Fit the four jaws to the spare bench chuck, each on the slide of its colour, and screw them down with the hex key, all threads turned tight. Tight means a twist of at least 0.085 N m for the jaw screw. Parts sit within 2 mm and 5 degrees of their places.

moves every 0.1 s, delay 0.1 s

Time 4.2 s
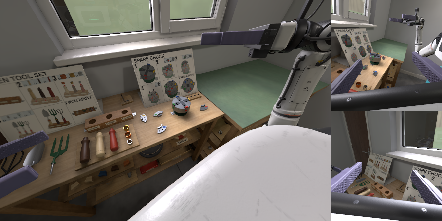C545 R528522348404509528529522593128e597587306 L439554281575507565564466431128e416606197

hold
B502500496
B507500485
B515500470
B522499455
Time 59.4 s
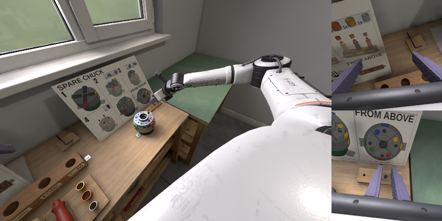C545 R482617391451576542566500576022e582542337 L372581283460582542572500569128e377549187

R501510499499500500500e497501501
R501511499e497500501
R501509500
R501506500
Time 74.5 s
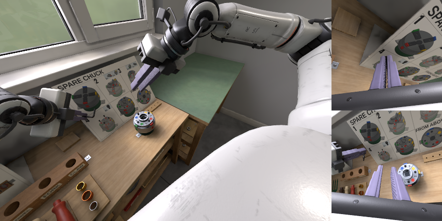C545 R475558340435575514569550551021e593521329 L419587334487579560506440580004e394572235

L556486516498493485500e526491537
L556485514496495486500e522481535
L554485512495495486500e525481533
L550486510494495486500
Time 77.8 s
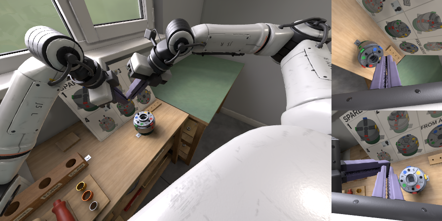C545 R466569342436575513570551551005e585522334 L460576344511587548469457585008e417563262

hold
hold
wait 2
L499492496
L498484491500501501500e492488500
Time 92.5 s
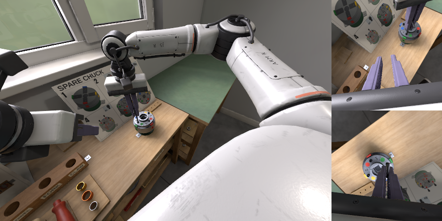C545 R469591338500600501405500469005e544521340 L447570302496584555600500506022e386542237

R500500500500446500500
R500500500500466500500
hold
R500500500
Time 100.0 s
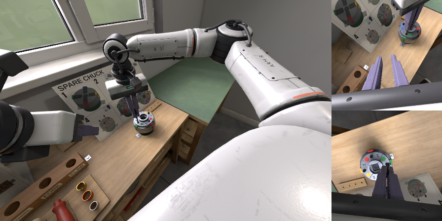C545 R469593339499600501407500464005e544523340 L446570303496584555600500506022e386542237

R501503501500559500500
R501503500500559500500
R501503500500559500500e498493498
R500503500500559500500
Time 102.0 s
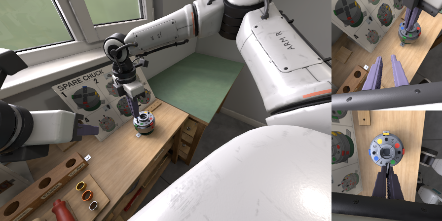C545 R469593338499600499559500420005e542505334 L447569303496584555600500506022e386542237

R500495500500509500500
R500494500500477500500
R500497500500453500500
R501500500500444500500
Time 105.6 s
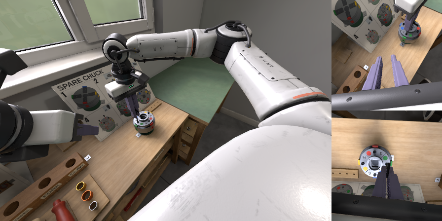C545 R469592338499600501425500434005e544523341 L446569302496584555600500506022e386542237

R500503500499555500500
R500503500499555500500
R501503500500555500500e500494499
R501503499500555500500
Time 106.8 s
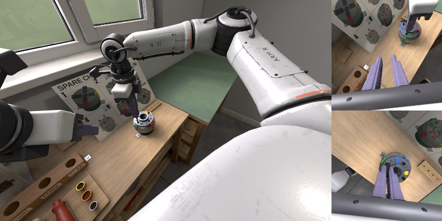C545 R469593338502600500519500598005e543517339 L446569302496584555600500506022e386542237

R500503499500555500500e500492498
R500503499500555500500
R500503499500555500500
R500503499500555500500
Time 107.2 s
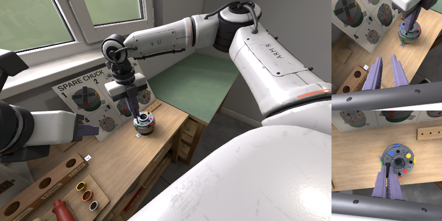C545 R469593338501600499585500552005e543514338 L447570303496584555600500506022e386542237

R500503500499555500500
R500503500499555500500e499490496
R499503499500555500500
R499503499500555499500
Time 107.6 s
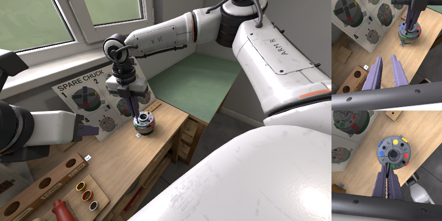C545 R469593338499600498599500483005e543511337 L447570302496584555600500506022e386542237

R500503500499555500500
R500503500499555500500
R500503500500551500500
R500503500500532500500
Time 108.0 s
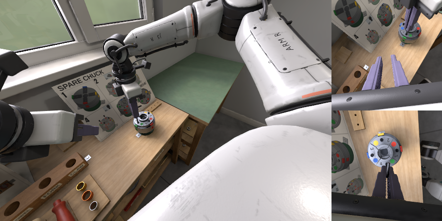C545 R469593338499600499546500411005e542507335 L446570302496584555600500506022e386542237

R500503500500512500500
hold
R500503500500502500500
hold
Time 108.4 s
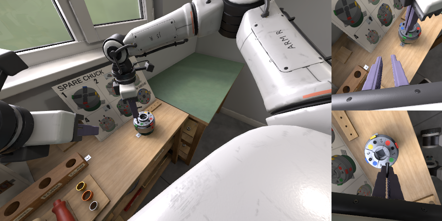C545 R469593338499600500530500404005e541505334 L447570303496584555600500506022e386542237

hold
R500502500500492500500
R500501500500485500500
R500497500500489500500
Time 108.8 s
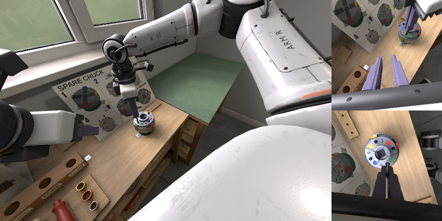C545 R469593338499600500537500407005e541505334 L447570302496584555600500506022e386542237

R500494500500492500500
R501492500501475501500
R501494500501454501500e504503502
R502496500501444500500
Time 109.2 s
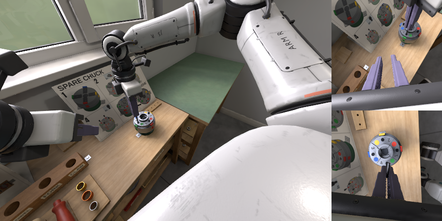C545 R469591338498600500564501423005e543506335 L447570302496584555600500506022e386542237

R503496500501443500500
R504496500501442500500
R504497500501442500500
R504498501501442500500
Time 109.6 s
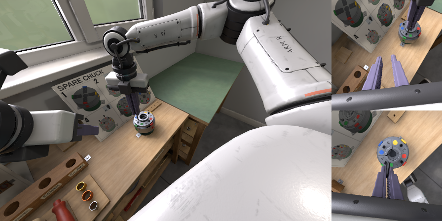C545 R470589338498600500600502500005e545509336 L447569302496584555600500506022e386542237

R505498500501442500500e505506503
R505497500501442500500e505504502
R504498500501443500500
R504499501501443500500
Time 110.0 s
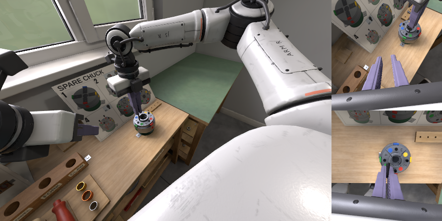C545 R472588338498600500564501577005e548512338 L447569302496584555600500506022e386542237

R505498501501442500500
R506498500501442499500
R505498500501442499500e503503501
R505498500500442500500
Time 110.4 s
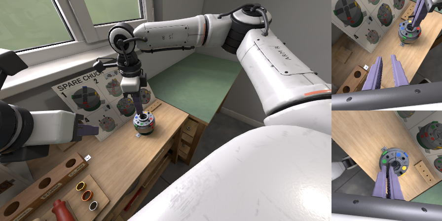C545 R474587338499600501482499598005e550516339 L447569302496584555600500506022e386542237

R506498501500442500500
R506499501501442500500
R505499501501443500500
R505499500501443499500e504503501
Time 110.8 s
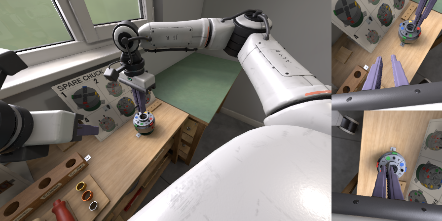C545 R477586339498600500413498549005e553519340 L447569302496584555600500506022e386542237

R505498500501442499500e504500500
R506498500501442499500
R506499501501443500500
R505500501501446500500
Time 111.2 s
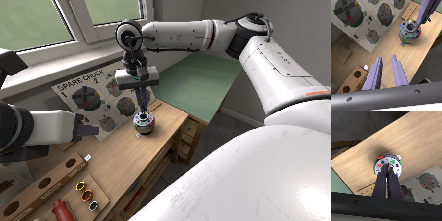C545 R479585339499600501407499464005e555520340 L447569302496584555600500506022e386542237

R504499500501452499500
R503499500501471499500
R501500500500490500500
hold
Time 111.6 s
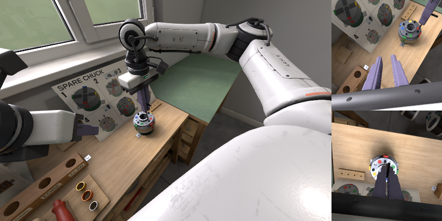C545 R481585339499600501440500420005e556523341 L447569302496584555600500506022e386542237

hold
R501505502500506500500
R502510504500512500500
R503513503500512500500e503501500
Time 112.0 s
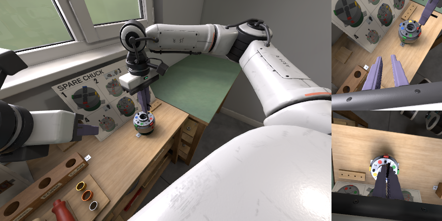C545 R481587340499600501436500423005e557523341 L447569302496584555600500506022e386542237

R502513502500508500500
R500510501
R500508500500501500500
hold
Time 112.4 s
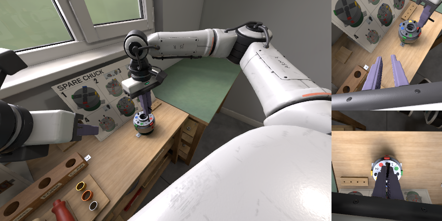C545 R482591340499600501428500430005e557524341 L447569302496584555600500506022e386542237

R500502500
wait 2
R500502500500524500500
R500502500500548500500
R500502500500556500500
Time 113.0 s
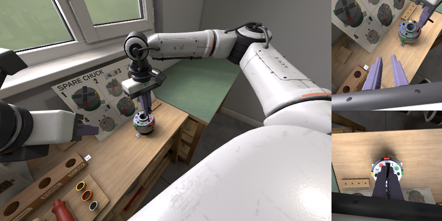C545 R482592340499600501419500441005e557524341 L447569302496584555600500506022e386542237

R501502500500557500500e498494499
R501502500500557500500
R501502500500557500500
R500502500500558500500
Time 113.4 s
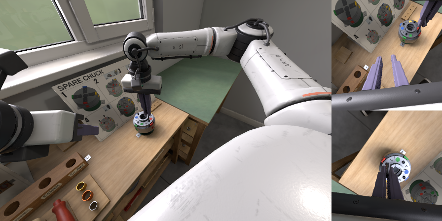C545 R482592340500600502402500522005e557523341 L447569303496584555600500506022e386542237

R500502500500558500500e498495499
R500502500500557500500
R500502500500557500500
R500502500500557500500e500495499
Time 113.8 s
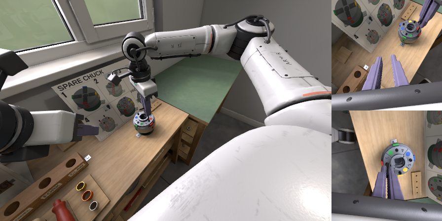C545 R482592340502600501454500589005e556521341 L447569302496584555600500506022e386542237

R500502500500557500500
R500502500500557500500
R500502500500558500500e500494498
R500502500500558500500
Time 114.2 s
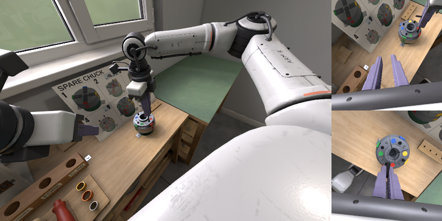C545 R482592340502600499537500593005e556519340 L447570303496584555600500506022e386542237

R500502500500557500500
R500502500500557500500
R499502500500557499500e499492498
R499502500500557499500
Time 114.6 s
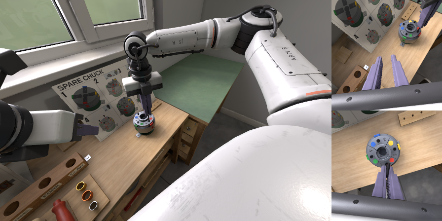C545 R482592340500600498595501532005e557516339 L446569302496584555600500506022e386542237

R499502500500557499500
R500502500500558500500
R500502500500558500500e500491497
R500502500500557500500
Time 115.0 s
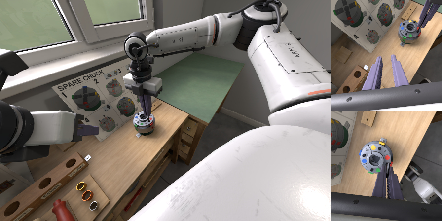C545 R482592340499600498586500449005e557513338 L447570302496584555600500506022e386542237

R500502500500553499500
R500498500500533500500
R500495500500508500500
R500494500500477500500
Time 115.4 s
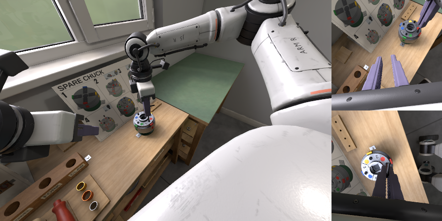C545 R482592340498600500532500405005e557510337 L447570302496584555600500506022e386542237

R500496500500453500500
R501500500500444500500e499507502
R501500500500442500500
R500499500500441500500
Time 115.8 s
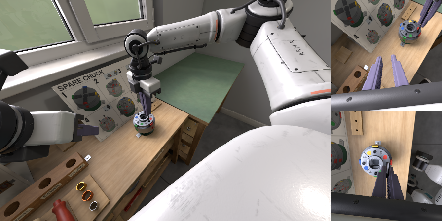C545 R482590340499600498578500437005e557512338 L446569302496584555600500506022e386542237

R500500500500441500500
R500501500500441500500e498505502
R501501500500442500500
R500500500500442500500
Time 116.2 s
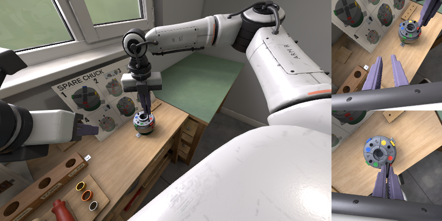C545 R482590340501600498598500521005e556515339 L447569302496584555600500506022e386542237

R500500501500441501500
R500500501500441501500
R501500500500441500500e500504501
R500500500500441500500
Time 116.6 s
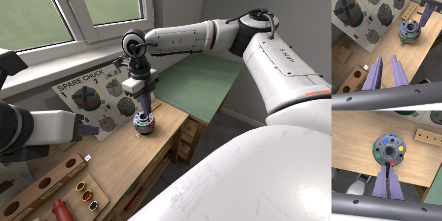C545 R482590340501600499555500584005e556519340 L447569302496584555600500506022e386542237

R500500500500442500500
R500501501500442500500
R500500501500441500500e501504501
R500500500500441500500
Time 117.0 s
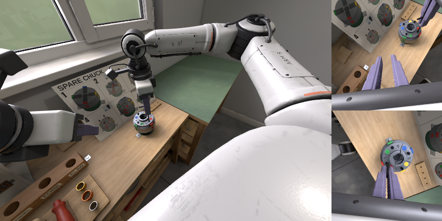C545 R482590340502600501459500591005e556521340 L447569302496584555600500506022e386542237

R499500500500442500500
R499501500500442500500e501502500
R499500500500441500500
R500499500500441500500
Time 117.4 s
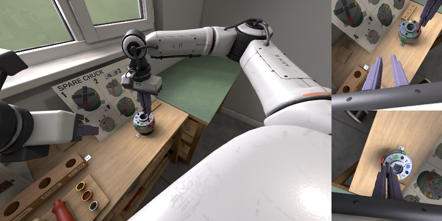C545 R482591340501600502403500526005e557522341 L447569302496584555600500506022e386542237

R500500500500441500500
R500501500500441500500
R499500500500446500500e501503501
R500500500500466500500
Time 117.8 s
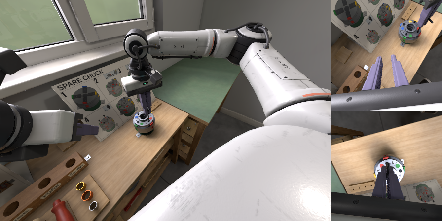C545 R482590340499600501420500441005e558525341 L446569302496584555600500506022e386542237

R500500500
hold
hold
hold
R499501500
